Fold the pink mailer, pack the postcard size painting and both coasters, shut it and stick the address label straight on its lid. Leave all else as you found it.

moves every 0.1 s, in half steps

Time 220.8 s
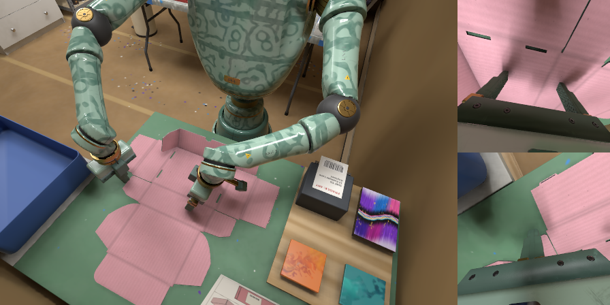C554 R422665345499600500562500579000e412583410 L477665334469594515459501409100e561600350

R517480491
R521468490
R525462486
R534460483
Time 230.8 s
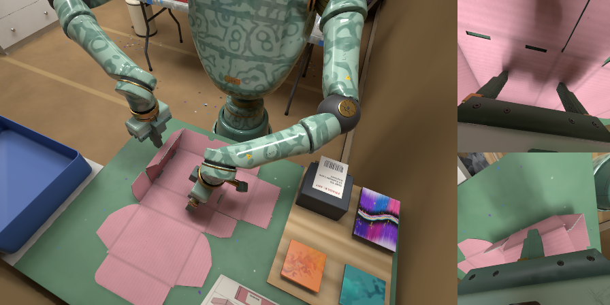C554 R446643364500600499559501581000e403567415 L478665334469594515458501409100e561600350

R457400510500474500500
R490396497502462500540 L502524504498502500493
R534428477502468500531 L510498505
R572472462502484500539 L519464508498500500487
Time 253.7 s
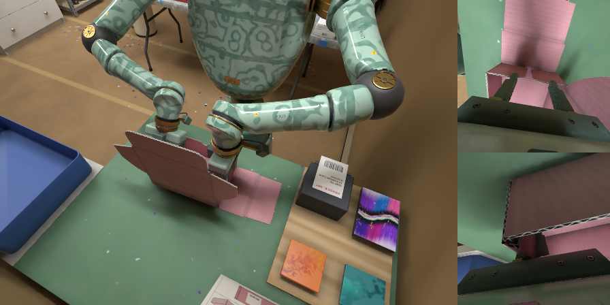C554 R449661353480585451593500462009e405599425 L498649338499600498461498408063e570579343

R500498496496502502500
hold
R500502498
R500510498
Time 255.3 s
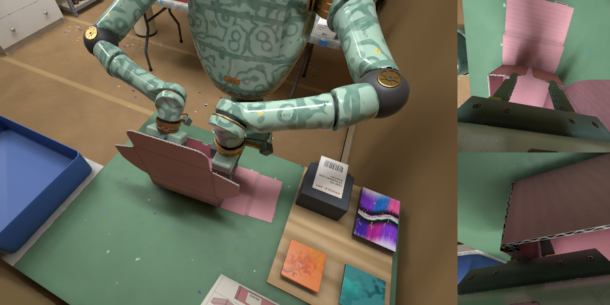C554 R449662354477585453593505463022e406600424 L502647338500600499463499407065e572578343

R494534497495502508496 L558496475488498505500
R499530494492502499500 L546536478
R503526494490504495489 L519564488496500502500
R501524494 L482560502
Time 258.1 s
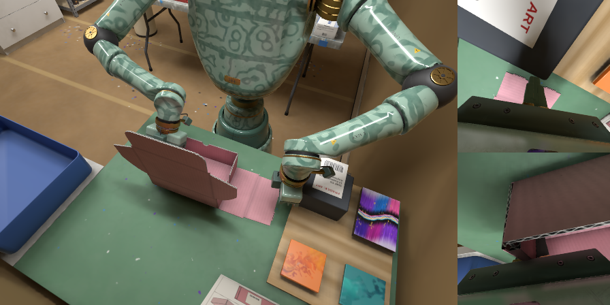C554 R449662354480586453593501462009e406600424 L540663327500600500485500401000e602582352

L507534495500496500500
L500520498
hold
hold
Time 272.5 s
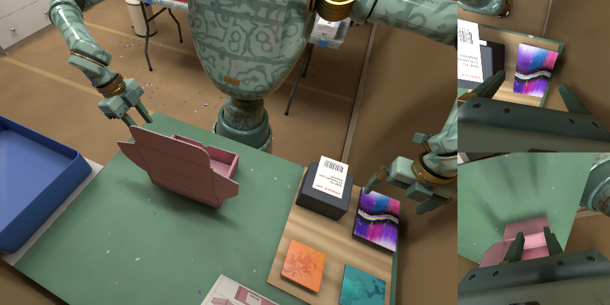C554 R439636371535593486536500593040e386577443 L601641317500600500589500455110e634568379

R500500504
hold
hold
hold
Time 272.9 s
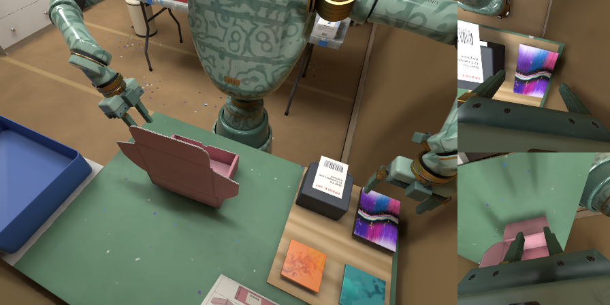C554 R439636372535593486536500593040e386577443 L601641317500600500589500455110e634567379

L502530500
L506560501
L506574501
L504572500
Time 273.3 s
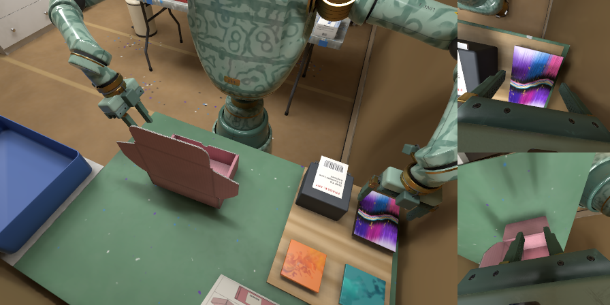C554 R439636372535593486536500593040e386577443 L602654317500600500589500455110e633570377

L500558500500500500500
L500542502
L500520502
hold
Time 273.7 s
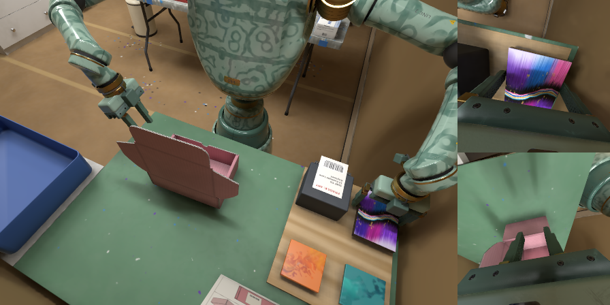C554 R439636372535593486536500593040e385577443 L602661317500600500589500455110e631574375

L500500500
L500500500500500500485
hold
hold
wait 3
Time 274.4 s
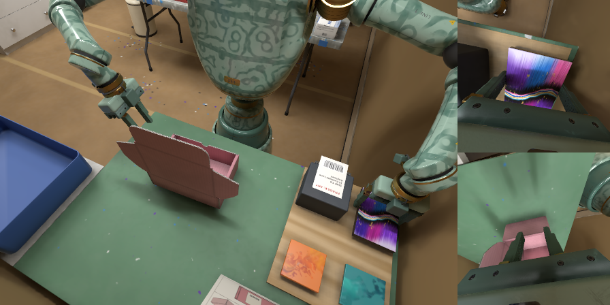C554 R439636372535593486536500593040e386577443 L602661317500600500589500455100e631574375

L500460502
L498418502
L491390505500502500500
L477384508500508500500
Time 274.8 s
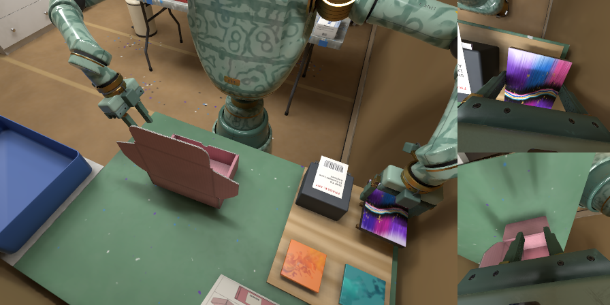C554 R439636372535593486536500593040e386577443 L601647318500600500589500455100e634569378

L438416516500524500500
L397460525500542500500
L373486531502552500500
L365496532502554500500
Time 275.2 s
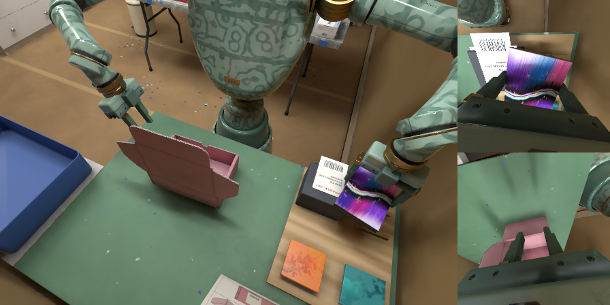C554 R439636372535593486536500593040e386577443 L582636322500600500574500432100e631571374

R500498500 L367500532500554500500e447538443
L364500534500556500500
L364500534500556500500
L364502534500554502500
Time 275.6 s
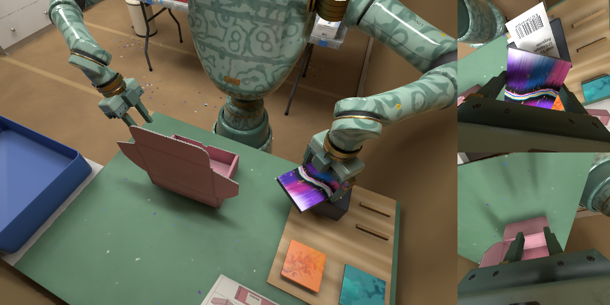C554 R439636372535593486536500593040e386577443 L553636329501600500540500408100e617580361

L366502536500550502500
L366502536500546500500
L368504536500542500500
L366506538500540502500
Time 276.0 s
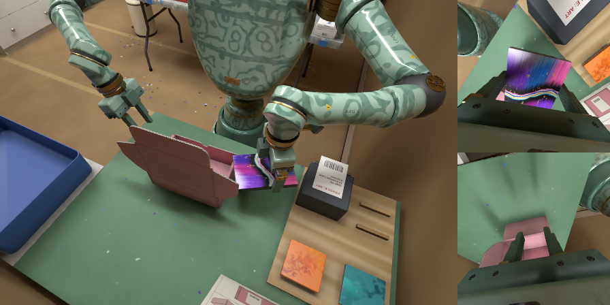C554 R439636372535593486536500593040e386577443 L524637336501600500506500400100e594587350

L368508538500538502500
L368508540500538502500
L370508540500536502500e373522501
L374508537500534502500e374524513
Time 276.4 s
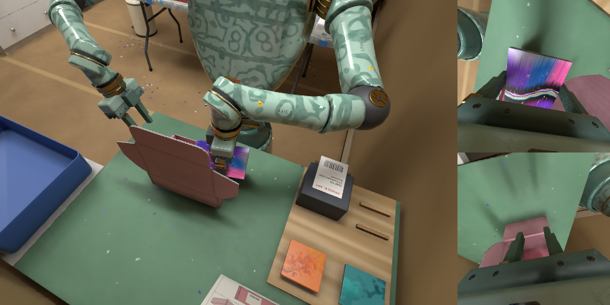C554 R439636372535593486536500593040e386577443 L495639344501600500477501403100e567591346

L405522524500526502500
L439534513500516502500
L474526504
L494510501500502502500
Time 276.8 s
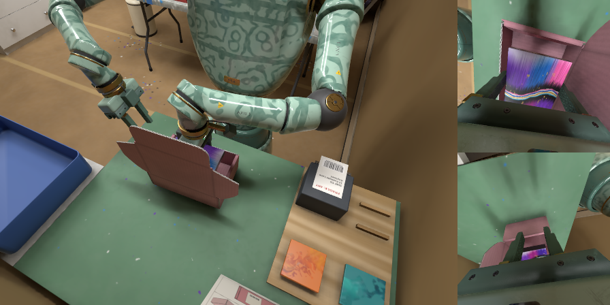C554 R439636372535593486536500593040e386577443 L480644348501600500464500407100e552595350

hold
hold
hold
hold
L502498500
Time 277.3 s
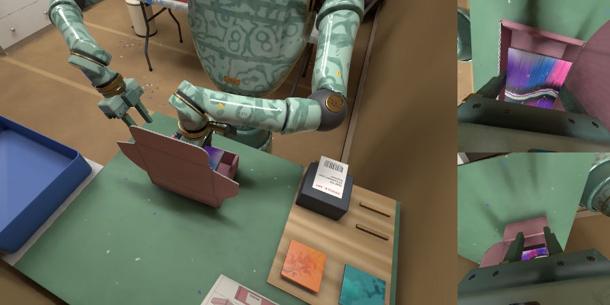C554 R439636372535593486536500593040e386577443 L480644348500600500463500407100e552596350

L504498498
hold
hold
L500498502
hold
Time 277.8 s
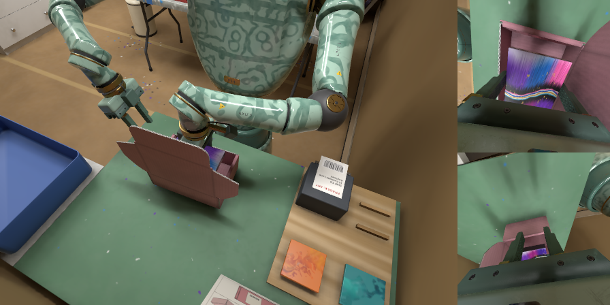C554 R439636372535593486536500593040e386577443 L480644347500600500463500407100e552596350

Le501488494
Le501466486
Le502450480
L500498500e500444480
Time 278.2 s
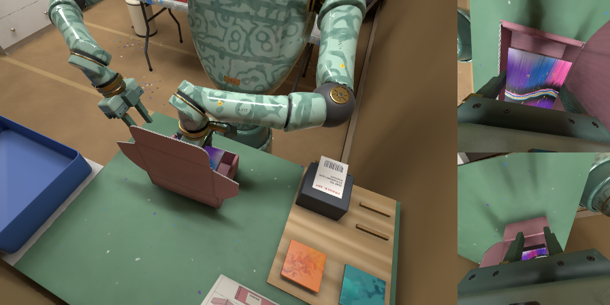C554 R439636372535593486536500593040e386577443 L480644347500600500463500407100e553589347

Le497444484
Le497452488
hold
hold
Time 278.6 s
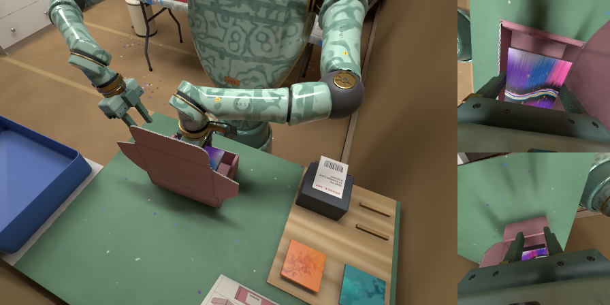C554 R439636372535593486536500593040e386577443 L480644347500600500463500407100e552580344

hold
L500528498
L498562496
L498580496
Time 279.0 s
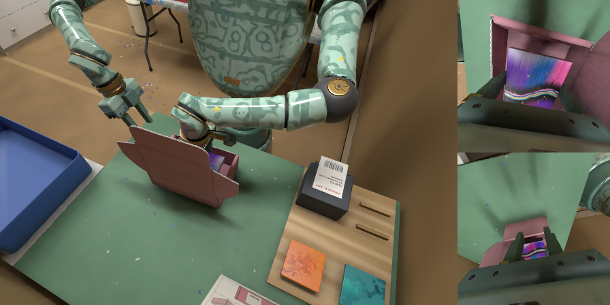C554 R439636372535593486536500593040e386577443 L480653347500600501463501407100e552585346

L498582498
L500566500
L500540500498500500510
L502520500498500500507
